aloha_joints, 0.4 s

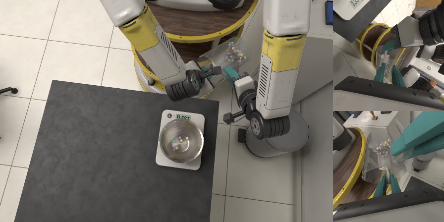R joints -1 48 27 108 5 53 72, 408 110 881, -53 33 -78, 71 68 -20, 15. L joints -5 44 -21 97 12 93 106, 431 176 951, -75 -29 -60, -46 -42 78, 22. Camera 807 10 1745, -27 -3 -96, -13 99 1
[-0.083, 0.765, -0.359, 1.687, 0.208, 1.624, 1.848, 0.20, -0.011, 0.831, 0.464, 1.892, 0.090, 0.927, 1.260, 0.13]

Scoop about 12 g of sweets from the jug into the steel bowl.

[-0.095, 0.787, -0.367, 1.662, 0.204, 1.657, 1.887, 0.00, 0.015, 0.858, 0.476, 1.879, 0.108, 0.948, 1.231, 0.01]
